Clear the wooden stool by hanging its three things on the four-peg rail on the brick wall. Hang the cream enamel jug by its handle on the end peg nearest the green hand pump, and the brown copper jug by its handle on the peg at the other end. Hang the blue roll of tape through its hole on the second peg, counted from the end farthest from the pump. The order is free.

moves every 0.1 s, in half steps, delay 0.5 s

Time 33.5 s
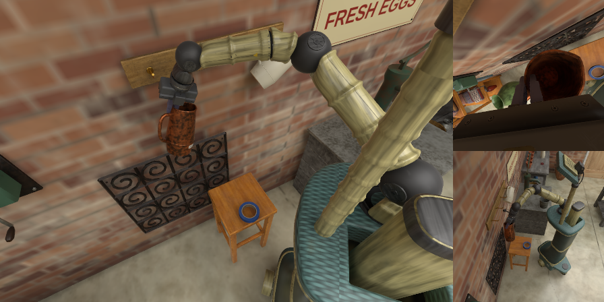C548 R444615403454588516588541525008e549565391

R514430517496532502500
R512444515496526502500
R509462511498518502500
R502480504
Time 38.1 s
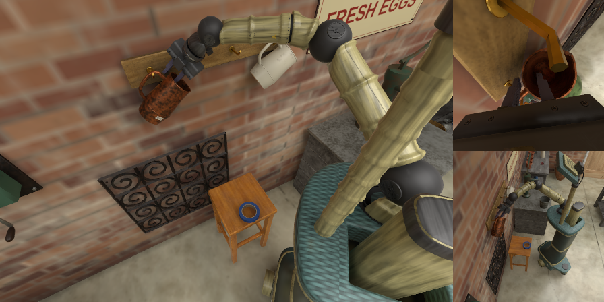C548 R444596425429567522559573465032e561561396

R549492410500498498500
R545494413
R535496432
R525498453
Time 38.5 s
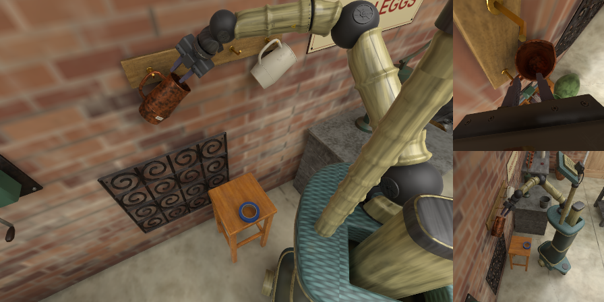C548 R454591415429567522559573465032e571551393

R513500474
R503500492500500500500
hold
hold
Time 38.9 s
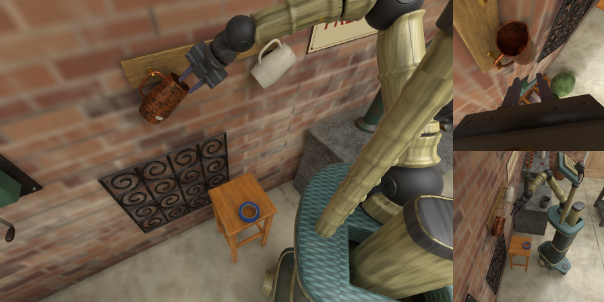C548 R464590397429567522559573466032e581537382

hold
R502506500e500508502
R500518500e500520502
R500534500e500534502
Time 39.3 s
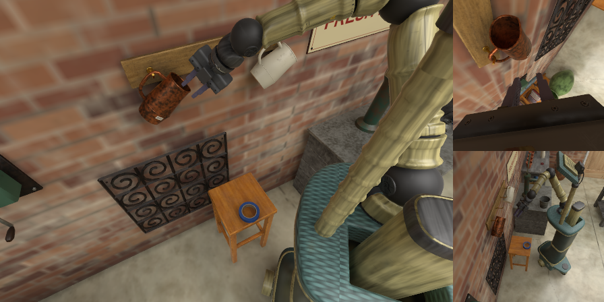C548 R466590392429567522559573466032e584533376

R500546500e498540500
R500550500e498542498
R500546500e498542498
R500542500e500542500
R500538500e500540500
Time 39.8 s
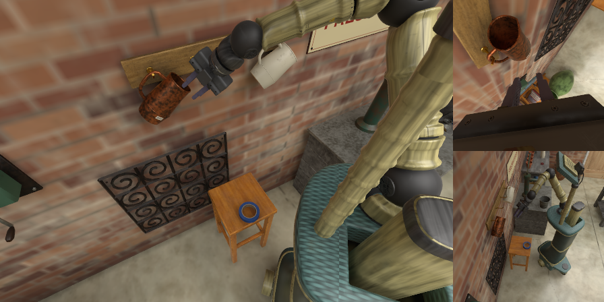C548 R466592392429567522559573466032e584535377

R500540498e500540500
R502540498e500542500
R500536500e502542502
R500526500e502540502
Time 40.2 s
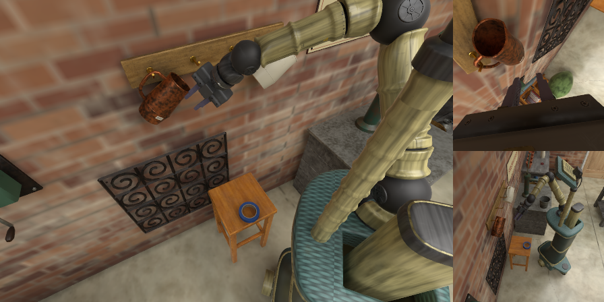C548 R466602392429567522559573466032e583544377

R500514500e502526502
hold
hold
hold
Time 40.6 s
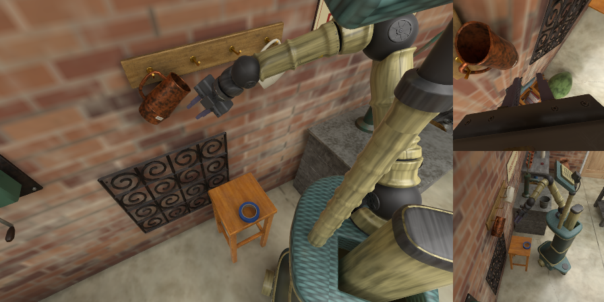C548 R466611392429567522559573466032e583553377

hold
R506520499504496496500
R512542497507490493500
R518568498511484489500
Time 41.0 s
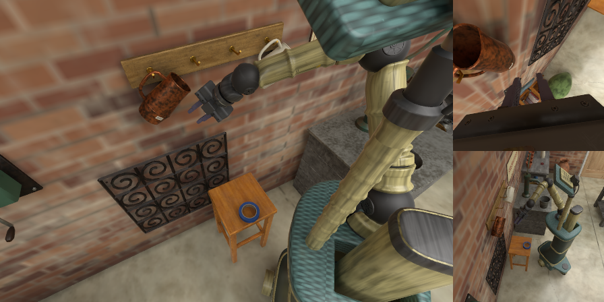C548 R466615392429567522559573466032e584558377

R524588498515480486500
R528600497516476484500
R528604495518476482500
R528606497518476482500
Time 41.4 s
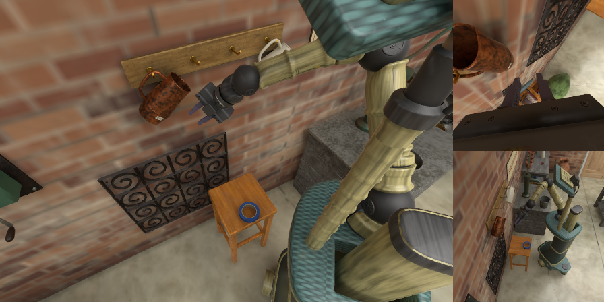C548 R467618392430568521561572469032e584559377

R528606495518476482500
R530604497516476482500e473532527
R530604497518476482500e473540535
R532606497518474484500
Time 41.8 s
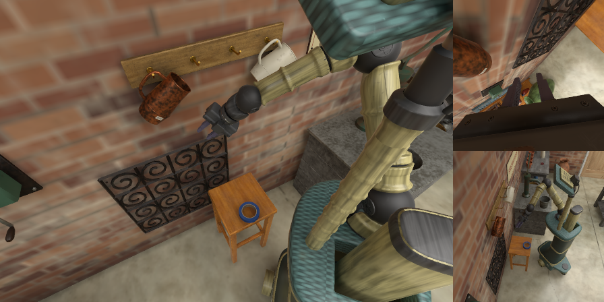C548 R472637391435574518573568487032e582561380

R530602495519474486500
R532602495519474486500
R534602495519472486500
R535600492519470490500
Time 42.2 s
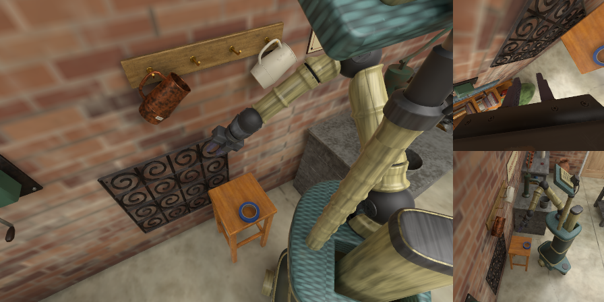C548 R478660390442580517581557510032e576566384

R535596492519470492500
R535592492519470492500
R535590490519470494504
R537586486518468496500
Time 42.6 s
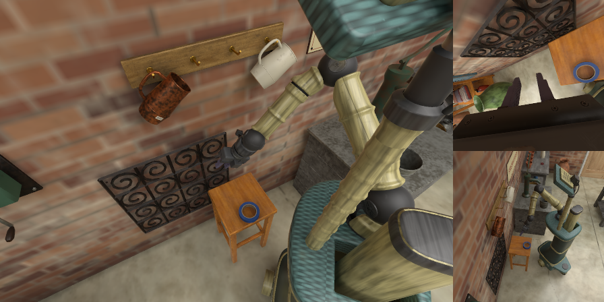C548 R485683389448583517583545534032e571578394

R537582488516468498506
R537578486516468500500
R537574484516468502500e511578525
R537570484514466503500
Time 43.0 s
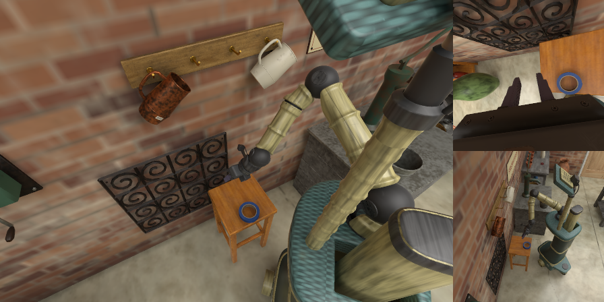C548 R493704387449584517575533558032e568595404

R536568482514466503505
R538564482515466505500
R538562482513466507500
R536560482513468507500
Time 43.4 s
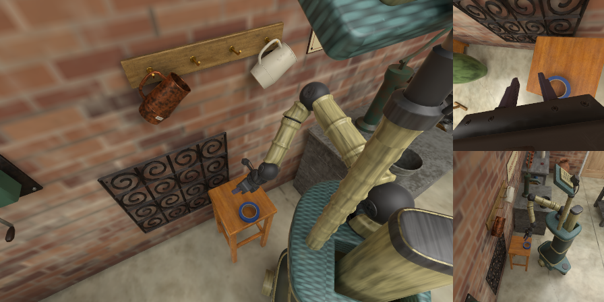C548 R501722384446583515558524578039e569613412

R536562480513466507505
R536562480513466505500e529560505
R538560482513466505500e524552502
R536558482511468505500e528550501
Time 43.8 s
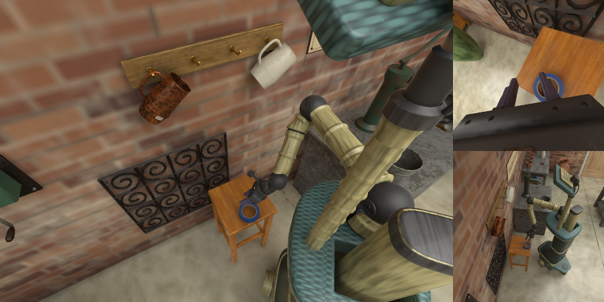C548 R509736380440580509535516592044e573629416

R534554482511470505503e528550499
R527540487509478505500e520538498
R517526492506486503500e512522499
R510514495502492500500
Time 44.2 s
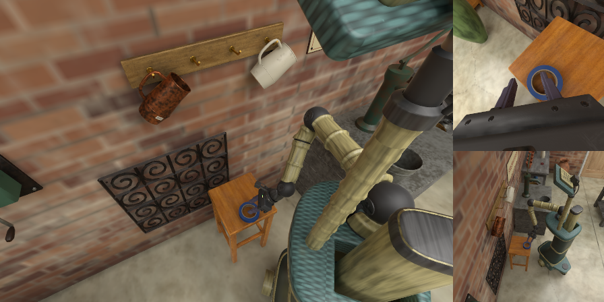C548 R517750376436577501510508599049e581644418

hold
hold
hold
hold
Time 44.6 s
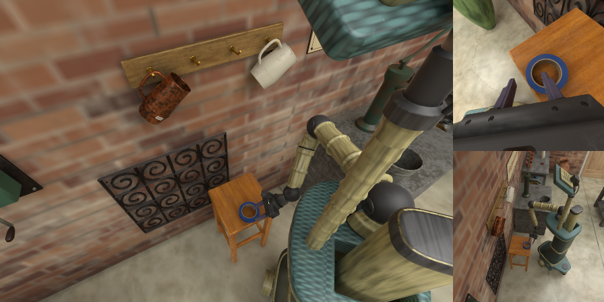C548 R523760373433574493490500600052e586654418

hold
R492516499
R486532497
R481536496500502502500
R480534498
R479534496500500500500
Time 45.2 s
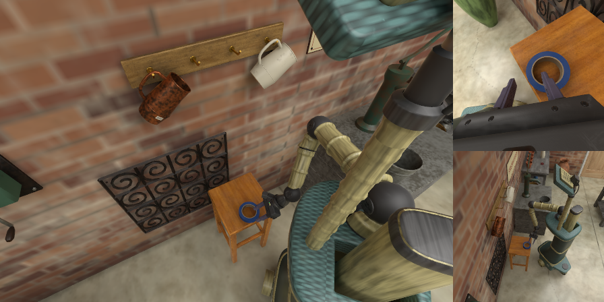C548 R524761372434575492488500599052e587656418

R477534496
R480530498
R484526498
R490514499
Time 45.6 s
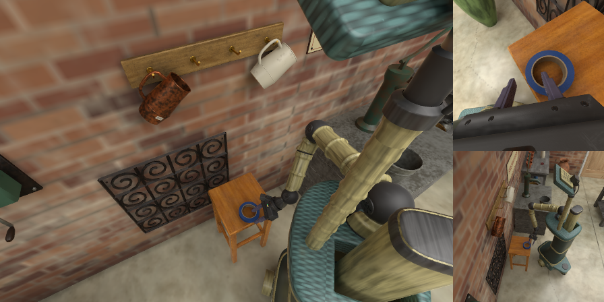C548 R521767372433574492489500599052e586661416

hold
hold
R500500500500500500460
R500500500500500500460
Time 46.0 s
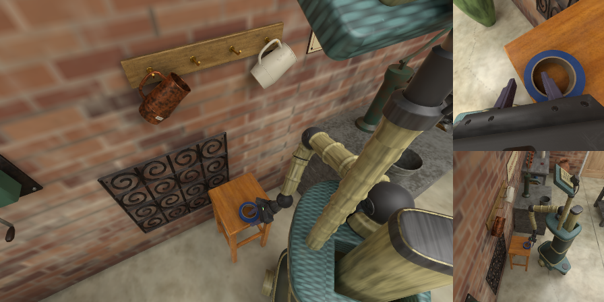C548 R516774372433574492489500599052e583668414

R500500500500500500460
hold
hold
hold
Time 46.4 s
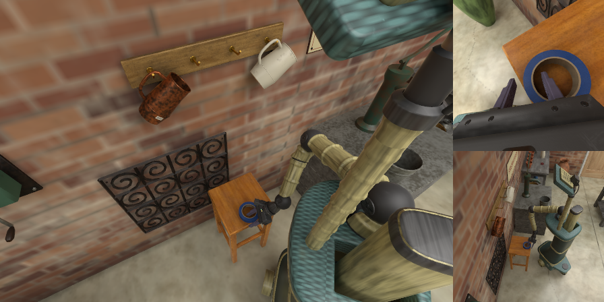C548 R515776371433574492489500599052e582670413

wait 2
R500480500e488478505
R500456500
R498430502502500500500
R495410507504498502500
R488400517511494505500e483404514
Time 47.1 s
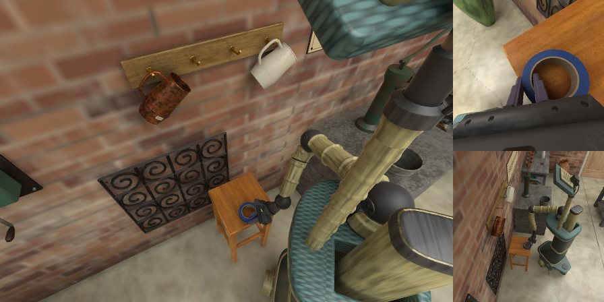C548 R515776371433574492489500599020e582670413

R479400528515490507500e479396508
R472404539519488508500
R471404545523488510500
R469404547525488509500
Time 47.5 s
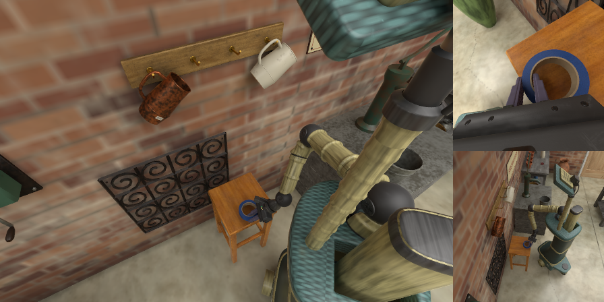C548 R515768372434574493489500599020e580662415

R469406547525486509500e491402487
R467406546523486510500e494404483
R467406546523488510500e504410481
R469404545525488509500e510412479
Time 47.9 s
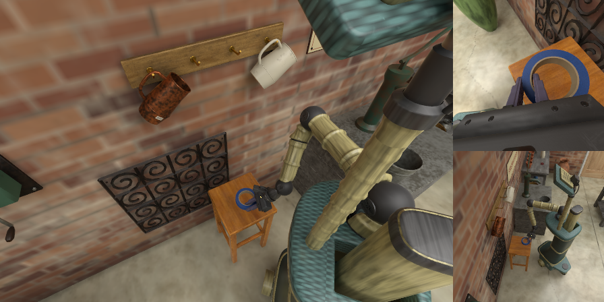C548 R511746378431572496483489598020e577640417

R472402543527488507500
R472400541527488507500
R472402539527490507500
R474400537527490507500
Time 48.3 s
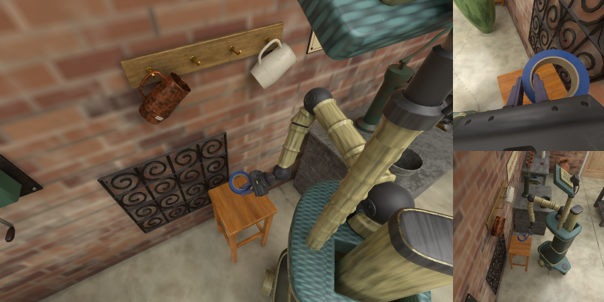C548 R504726388426568502475470592020e575618415

R475398535529490507500e510422457
R477396533531490507500e509424453
R477396531531490507500e509428451
R479396530531492507500e511432447
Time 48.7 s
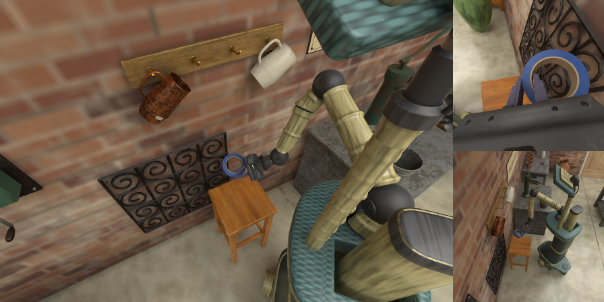C548 R498705398422563508469451582020e577599409

R481394526531494507500
R482394522533494505500
R482392522535494504500
R484392520535494504500
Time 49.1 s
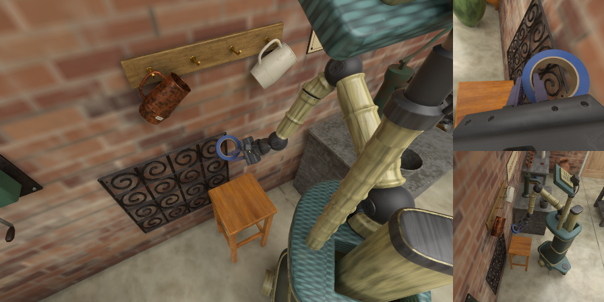C548 R493683405419557514465434566020e580582400

R486390518535496504500
R488390515535496504500e507452433
R485390514535496504500e508458437
R485392514535496504500e510466443
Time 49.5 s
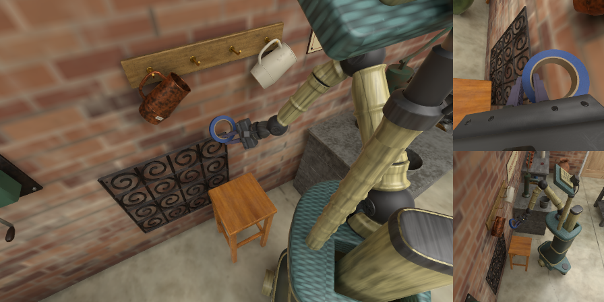C548 R489660412416549522465419547020e582567388

R488390515535496504500e511472447
R489394513533496505500e511478455
R489404513531496505500e508482463
R491426511524496503500
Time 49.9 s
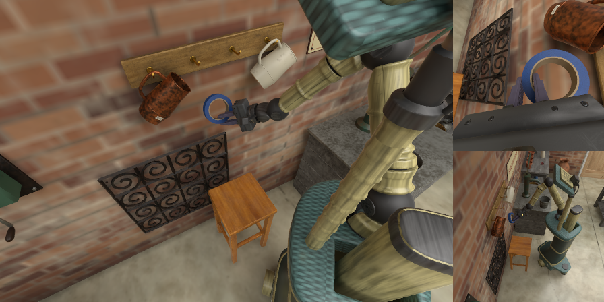C548 R485636416414540531466409523020e585556374

R493450507516498502500
R496476502
R500492500
hold
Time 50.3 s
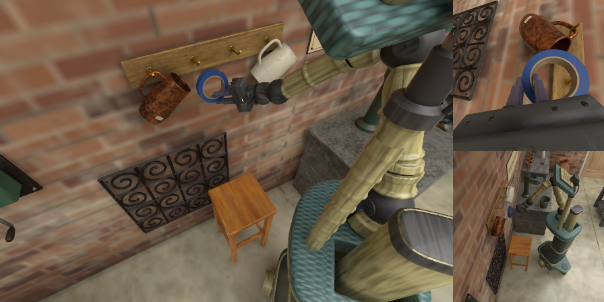C548 R483613419412529537468405497020e587550362

hold
R492500517
R483500534
R479504546
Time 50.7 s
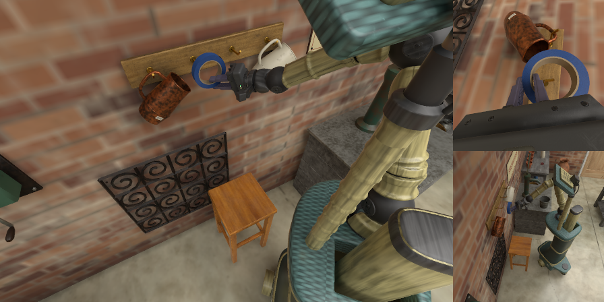C548 R481601420411523539469406485020e588548358

R475504551498498502500
R475506547
R478510544
R478514536
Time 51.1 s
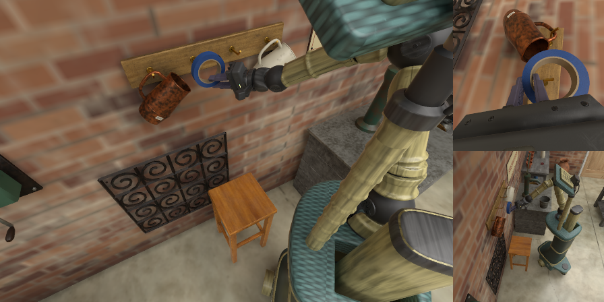C548 R480601423411523539469406485020e588548359

R477514533
R481518528
R484520522
R489520511
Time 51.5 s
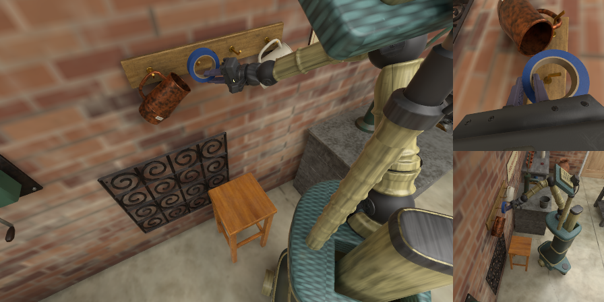C548 R475603433410523538470406485020e586554371

R492518501
R494518497
R496518496
R496510498
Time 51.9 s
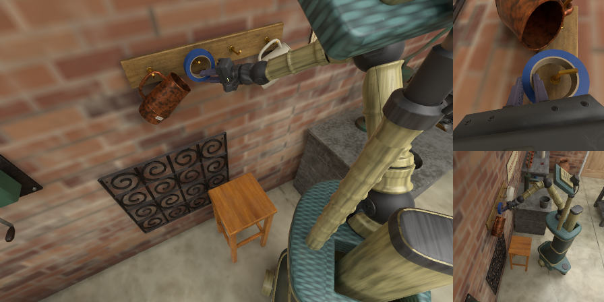C548 R470607440410523537470406485020e583560379

R498502498
hold
hold
R502500500500500498522
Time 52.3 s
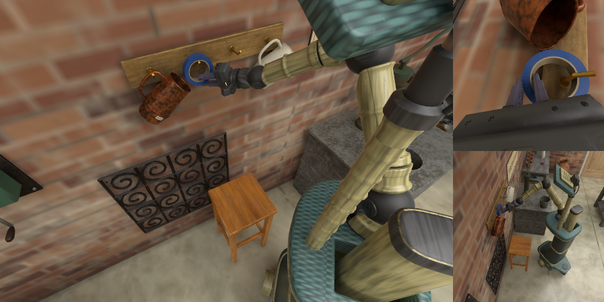C548 R468611441410523538470406485020e580562381

hold
R500500500
hold
R502500498
R513498489
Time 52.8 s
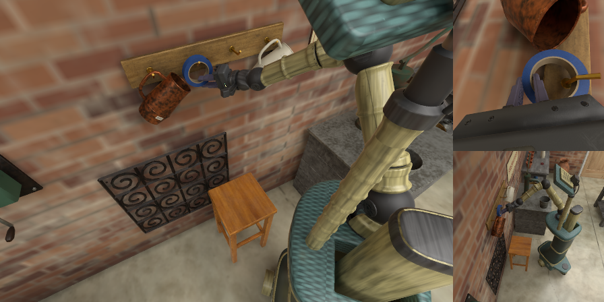C548 R468612441410523538470406485020e579563381

R524494479
R531492473
R535494466500500500503
R536494462
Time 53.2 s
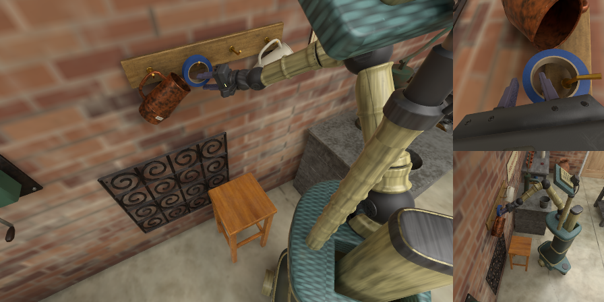C548 R468612441410523538469406485042e579563381

R536494458500500500512e516470456
R538496444e514468444
R543496431500500500510e517466436
R543496429e519466436
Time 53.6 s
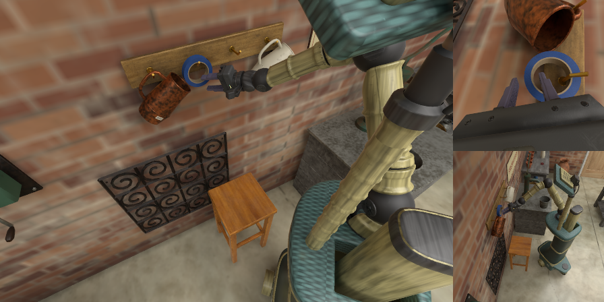C548 R473611436410523538469406485042e582559377

R539498434500498500505e516472440
R529500451
R519498468500500500500
R508498483
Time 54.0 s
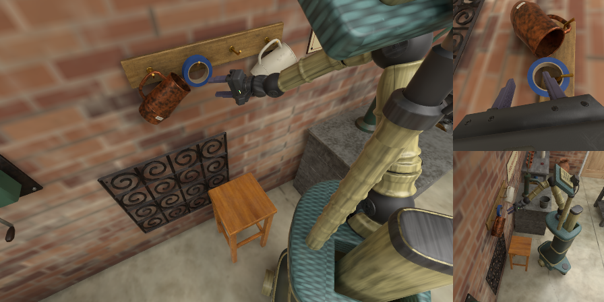C548 R482610425410523538469406485066e586552367

hold
hold
hold
hold
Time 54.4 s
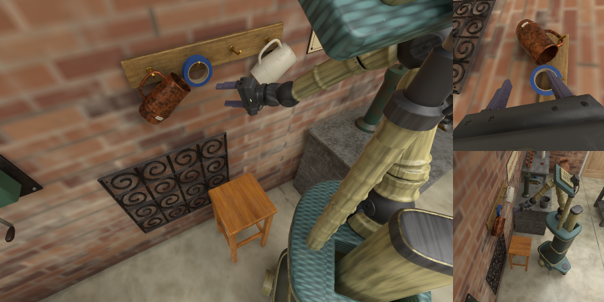C548 R489610413410523538470406485072e589546355

hold
hold
hold
hold
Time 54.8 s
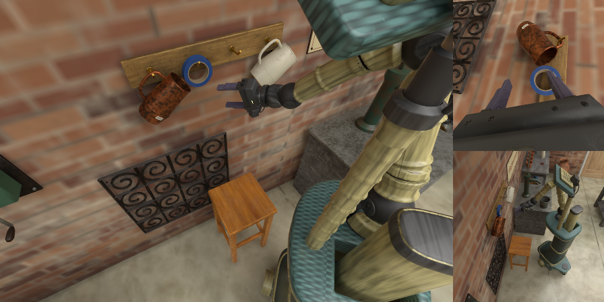C548 R490610411410523538470406485072e589546352

hold
hold
hold
hold
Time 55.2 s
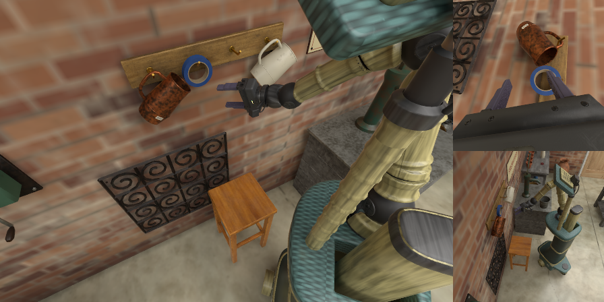C548 R490610411410523538470406485072e589546352

hold
hold
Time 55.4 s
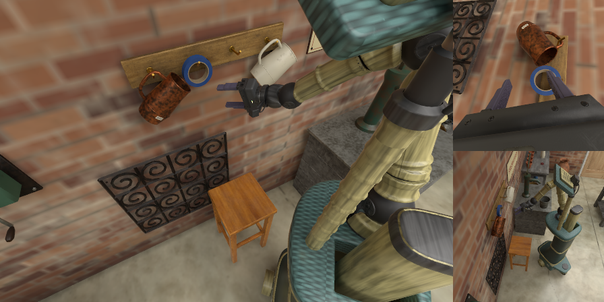C548 R490610411410523538470406485072e589546352

hold
hold
hold
hold
hold
hold
hold
R500500500
done
